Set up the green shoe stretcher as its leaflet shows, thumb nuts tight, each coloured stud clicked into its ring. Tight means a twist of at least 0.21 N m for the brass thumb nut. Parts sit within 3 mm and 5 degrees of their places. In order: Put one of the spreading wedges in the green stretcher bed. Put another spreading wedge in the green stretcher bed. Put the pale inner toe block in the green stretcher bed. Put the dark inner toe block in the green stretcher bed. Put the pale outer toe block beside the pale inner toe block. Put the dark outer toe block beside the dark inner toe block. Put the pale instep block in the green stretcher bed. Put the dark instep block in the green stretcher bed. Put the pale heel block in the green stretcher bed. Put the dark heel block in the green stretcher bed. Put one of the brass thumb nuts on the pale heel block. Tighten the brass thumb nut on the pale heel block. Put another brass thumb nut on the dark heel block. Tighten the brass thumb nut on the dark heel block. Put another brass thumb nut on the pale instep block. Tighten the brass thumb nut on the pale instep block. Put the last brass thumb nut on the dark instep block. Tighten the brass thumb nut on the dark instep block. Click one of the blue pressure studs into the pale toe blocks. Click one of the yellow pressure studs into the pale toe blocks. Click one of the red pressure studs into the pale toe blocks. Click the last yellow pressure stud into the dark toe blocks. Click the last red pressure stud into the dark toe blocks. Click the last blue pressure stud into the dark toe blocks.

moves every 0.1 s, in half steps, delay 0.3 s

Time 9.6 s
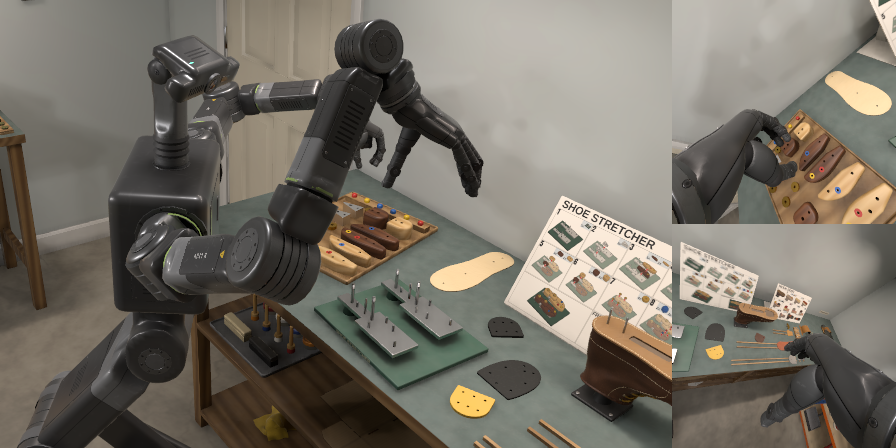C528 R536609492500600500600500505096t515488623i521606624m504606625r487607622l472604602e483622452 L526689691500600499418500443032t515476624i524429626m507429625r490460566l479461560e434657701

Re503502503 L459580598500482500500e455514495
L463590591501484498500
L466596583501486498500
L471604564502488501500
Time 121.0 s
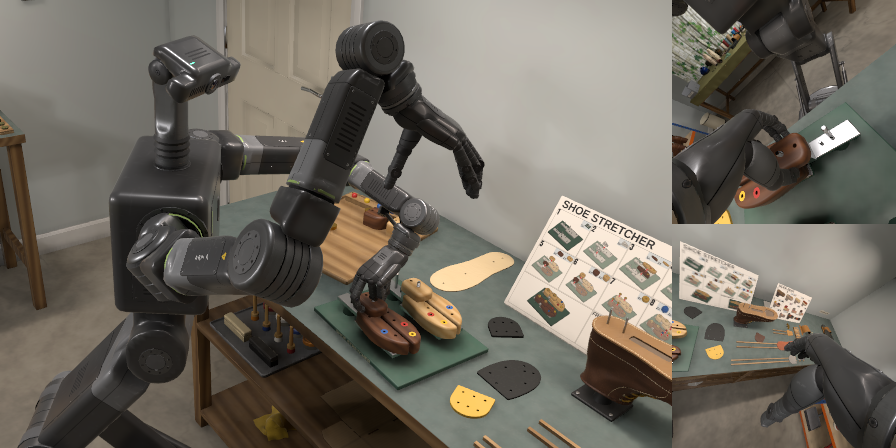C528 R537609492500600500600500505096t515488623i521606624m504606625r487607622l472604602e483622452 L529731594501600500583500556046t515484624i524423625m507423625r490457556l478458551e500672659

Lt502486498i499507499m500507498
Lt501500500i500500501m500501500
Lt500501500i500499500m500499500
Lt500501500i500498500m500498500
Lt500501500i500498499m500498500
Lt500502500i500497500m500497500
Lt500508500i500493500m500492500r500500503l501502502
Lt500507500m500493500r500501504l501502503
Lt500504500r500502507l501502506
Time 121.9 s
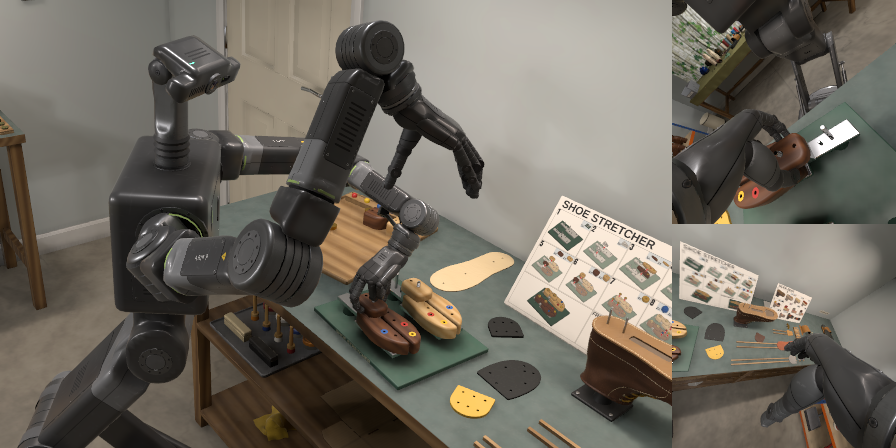C528 R536609492500600500600500505096t515488623i521606624m504606625r487607622l472604602e483622453 L529731594501600500583500556051t515487624i524421626m507420625r490457556l478458551e500672659

hold
L497484500r500500504l500501503
L497456500r500500502l500500502
L501434514500490500500r500500502l500500502
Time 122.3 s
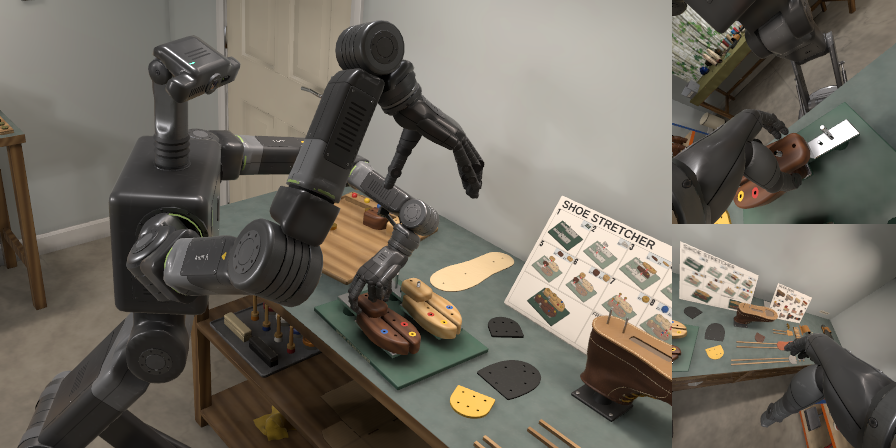C528 R536609492500600500600500505096t515488623i521606624m504606625r487607622l472604602e483622453 L529731594501600500583500556065t514493624i524414626m507413625r490459561l479461556e500672659

L507426536500472500500
L509440562500452500500r500500502e460468565
L513466580500438500500e444476578
L514490588500430500500e431488583
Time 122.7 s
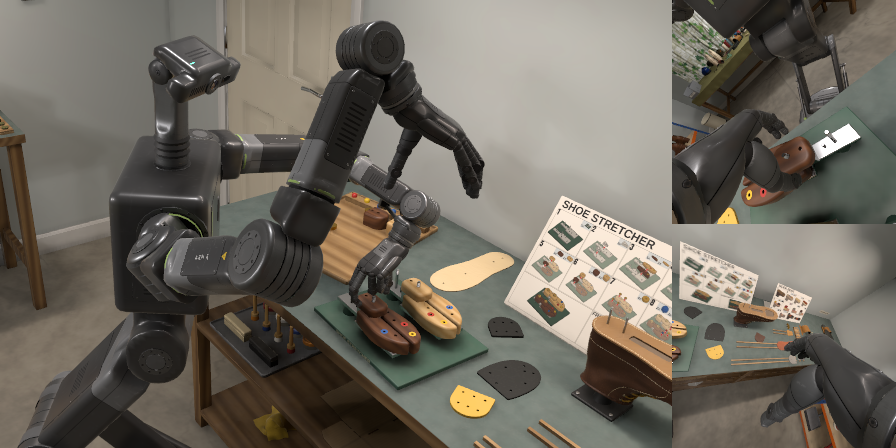C528 R537609492500600500600500505096t515488623i521606624m504606625r487607622l472604602e483622453 L530724594501600500582499558065t514493624i524414626m507413625r490459564l479461558e499669661

L514500591500428500500e428494576
L514500591500428500500
L515498589500430500500
L515498589500428500500
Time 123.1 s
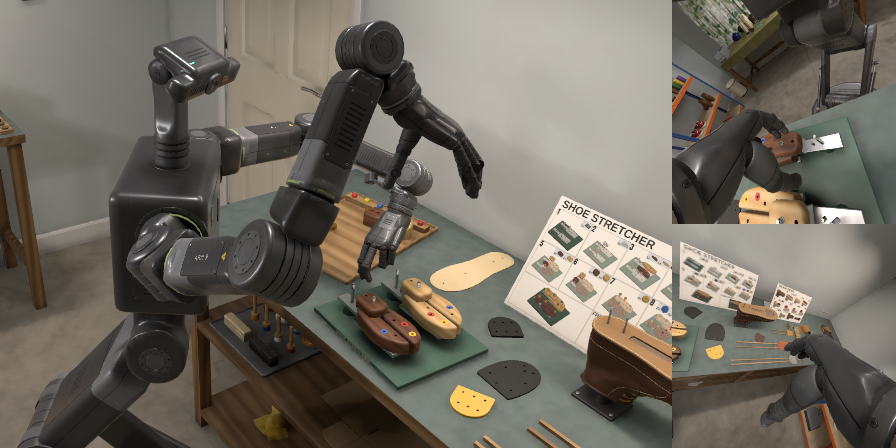C528 R536609492500600500600500505096t515488623i521606624m504606625r487607622l472604602e483622453 L533717611501600500548499588065t514493624i524414626m507413625r490459566l479461559e485664679

L517498591500428500500
L515498589500428500500
L515498589501428498500
L515498589501428498500e435488530
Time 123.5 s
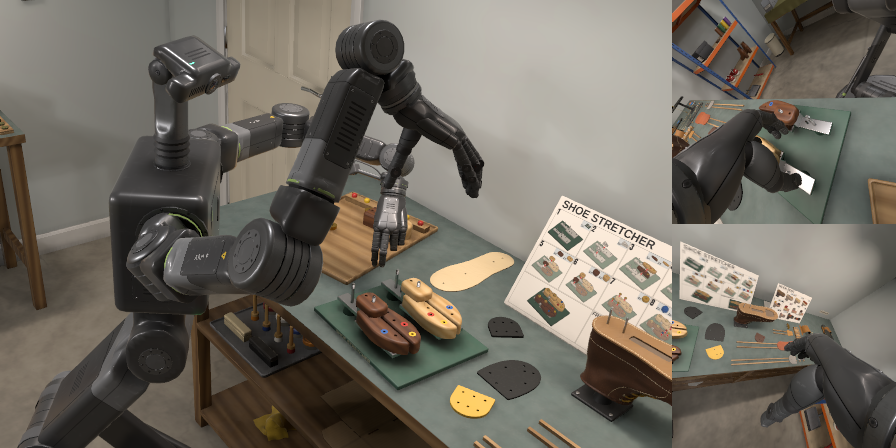C528 R536609492500600500600500505096t515488623i521606624m504606625r487607622l472604602e483622453 L536717627500600501506499600065t514493624i524414626m507413625r490459566l479461559e474664688

L515498589501428498500e439486525
L515498589500428500500e445488520
L516498588500428500500e448492517
L516498588500428500500e456492513
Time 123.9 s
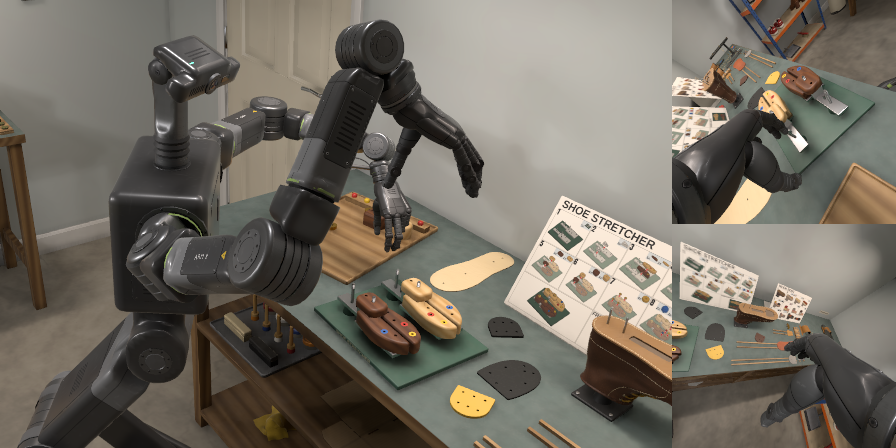C528 R536609492500600500600500505096t515488623i521606624m504606625r487607622l472604602e483622452 L540717647500600501452499588065t514493624i524414626m507413625r490459566l479461559e457661696

L516496588501428498500
L516498588501428498500
L516498588501428498500
L516498588500428500500
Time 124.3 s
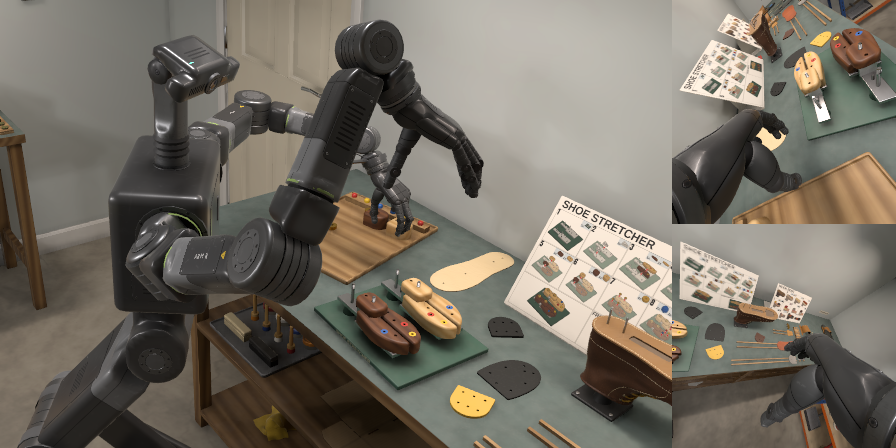C528 R536609492500600500600500505096t515488623i521606624m504606625r487607622l472604602e483622453 L542717663499600500419499559065t514493624i524414626m507413625r490459566l479461559e451660699

L516498588500426500500
L518500589501426498500
L516502588501428498500
L518508589501428498500
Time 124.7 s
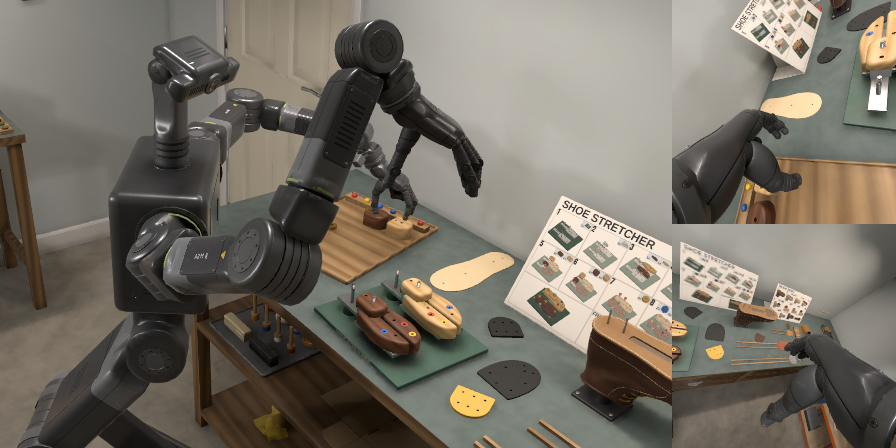C528 R536609492500600500600500505096t515488623i521606624m504606625r487607622l472604602e483622453 L546717681499600500401499514065t514493624i524414626m507413625r490459566l479461559e446660700

L516516588502428501500
L515532584502430501500e546504488
L514552578500434500500e551508485
L512564561501448498500
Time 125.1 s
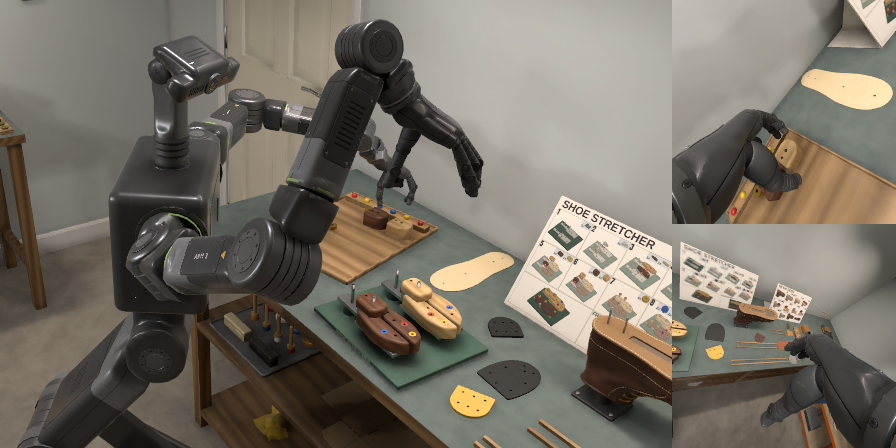C528 R536609493500600500600500505096t515488623i521606624m504606625r487607622l472604602e483622453 L549718699500600499406500465065t514493624i524414626m507413625r490459566l479461559e448660699

L507566536502468501500
L501550514502486501500
L499524502
hold
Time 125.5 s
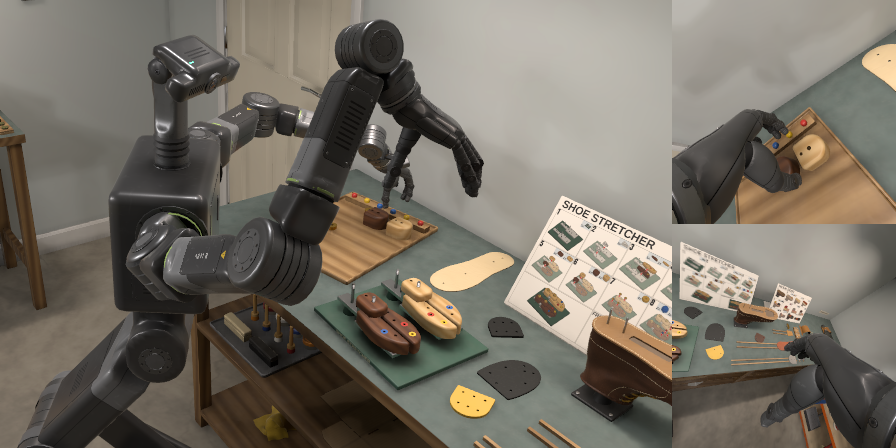C528 R536609493500600500600500505096t515488623i521606624m504606625r487607622l472604602e483622452 L552727714500600499430500428065t514493624i524414626m507413625r490459566l479461559e457662697

hold
hold
hold
hold
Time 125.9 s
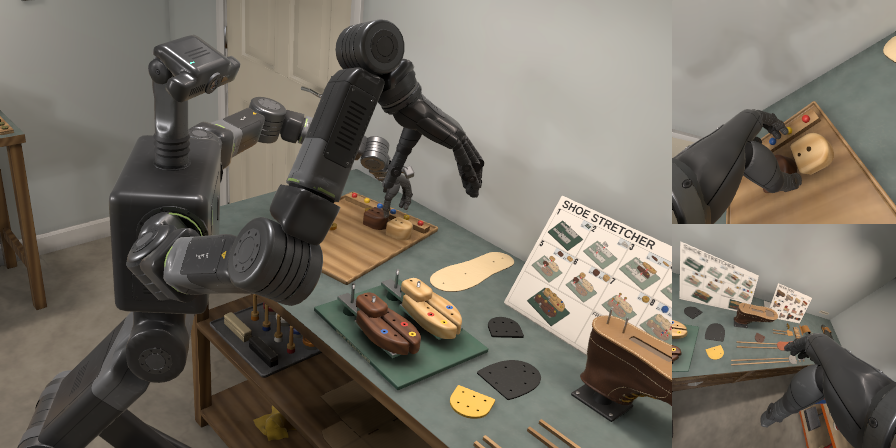C528 R536609493500600500600500505096t515488623i521606624m504606625r487607622l472604602e483622453 L553734717499600500435500424065t514493624i524414626m507413625r490459566l479461559e460664695

L500498497
L501498496
hold
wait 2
L505504491
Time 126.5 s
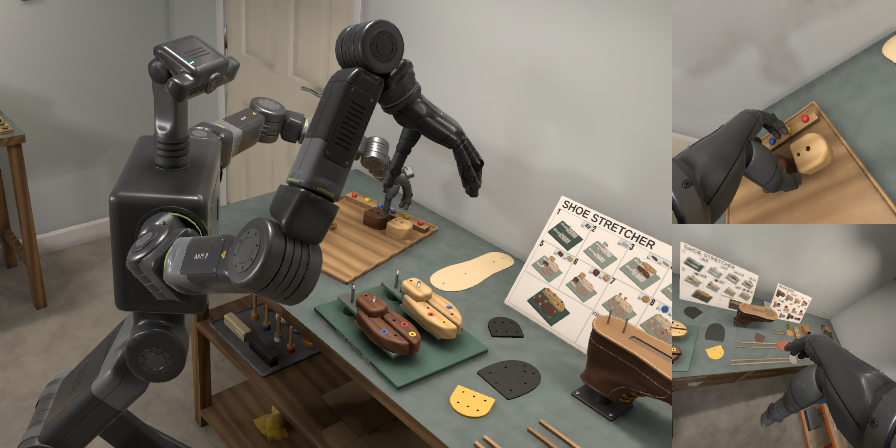C528 R536609493500600500600500505096t515488623i521606624m504606625r487607622l472604602e483622453 L553734716499600500435500424065t514493624i524414626m507413625r490459566l479461559e460664695

L513510484
L515520481501500498500
L513526487
L506530492
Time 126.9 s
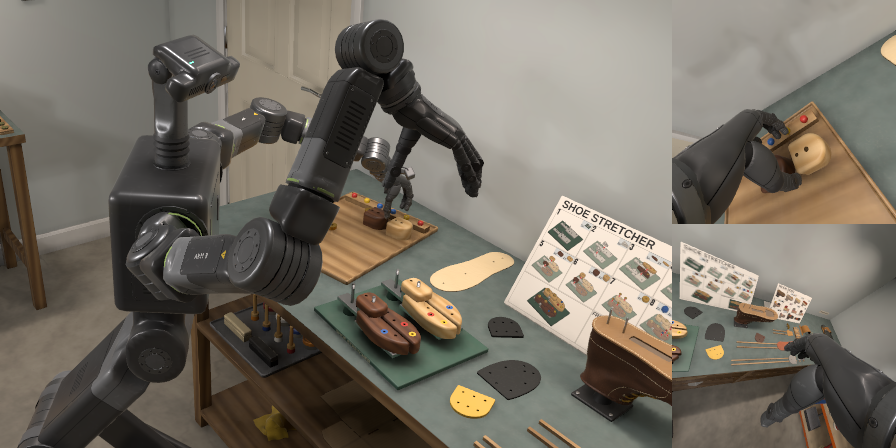C528 R536609493500600500600500505096t515488623i521606624m504606625r487607622l472604602e483622453 L554735715499600500435500424065t514493624i524414626m507413625r490459566l479461559e461664695

L503530497
L500524497
L498518499
hold
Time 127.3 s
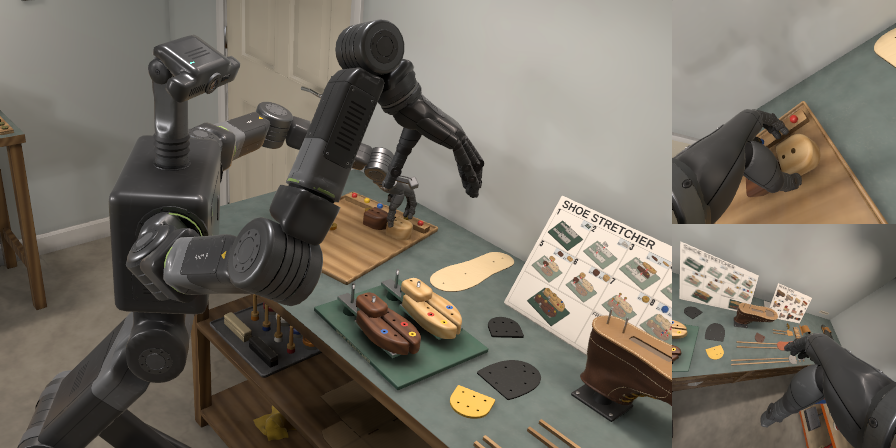C528 R537609492500600500600500505096t515488623i521606624m504606625r487607622l472604602e483622453 L556741713500600500435500424065t514493624i524414626m507413625r490459566l479461559e464667693

L498502499
hold
hold
L498496499
